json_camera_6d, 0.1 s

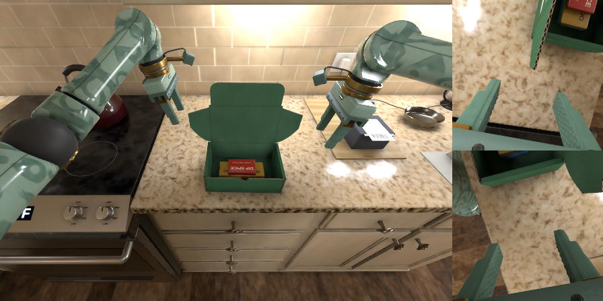R 259 -41 500, -16 69 71, 3 -71 70, 60. L -142 -109 561, 22 69 68, -3 71 -71, 61. Base. Head 0 46. Camera 512, 0 -70 -72
{"right": {"position": [0.259, -0.041, 0.500], "rotation": [-0.987, -0.134, -0.091, 0.033, -0.713, 0.700], "gripper": 0.060}, "left": {"position": [-0.142, -0.109, 0.561], "rotation": [0.974, -0.136, -0.181, -0.033, 0.706, -0.707], "gripper": 0.061}, "base": [0.000, 0.000, 0.000], "head": [0.001, 0.799]}

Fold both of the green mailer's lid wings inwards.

{"right": {"position": [0.254, -0.075, 0.529], "rotation": [-0.981, -0.152, -0.123, 0.025, -0.721, 0.692], "gripper": 0.060}, "left": {"position": [-0.142, -0.111, 0.562], "rotation": [0.973, -0.140, -0.182, -0.027, 0.714, -0.699], "gripper": 0.061}, "base": [0.000, 0.000, 0.000], "head": [0.001, 0.799]}
